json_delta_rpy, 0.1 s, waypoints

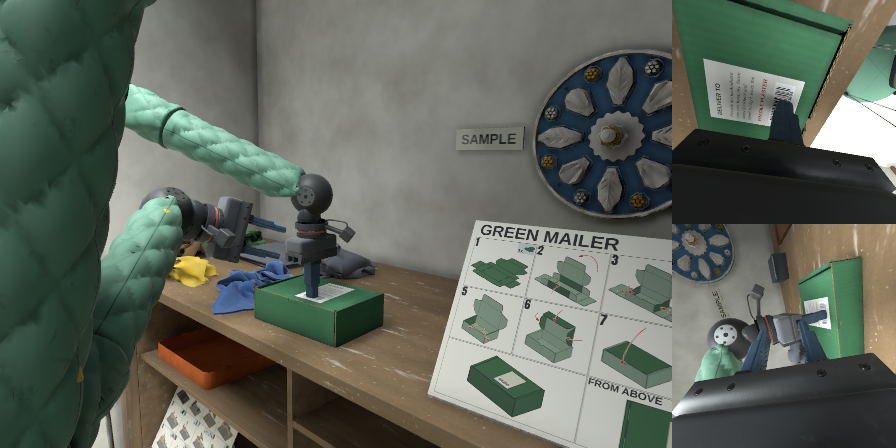R 523 -210 211, 69 -65 -32, -30 15 -94, 40. L 625 -253 85, 1 0 -100, -89 46 -1, 0. Base. Camera -293 -523 379, 96 23 -15, 23 -97 1

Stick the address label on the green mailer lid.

{"right": {"position": {"x": 0.7, "y": -0.7, "z": -0.5}, "rotation": {"roll": 0.6, "pitch": 0.1, "yaw": 0.4}}, "left": {"position": {"x": 0.5, "y": 0.3, "z": -3.2}, "rotation": {"roll": 0.2, "pitch": 0.1, "yaw": 0.0}}, "base": {"forward": -0.1, "left": 0.0, "turn_left": 0.0}}
